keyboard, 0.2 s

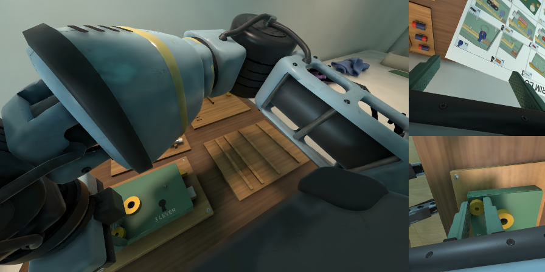R -149 283 32, 0 100 0, -56 0 83, 22. L -376 21 -3, -19 91 37, -89 0 -45, 110. Base. Head -27 48. Camera 338, 0 74 67, 100 0 0

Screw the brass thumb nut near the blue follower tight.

R> z12
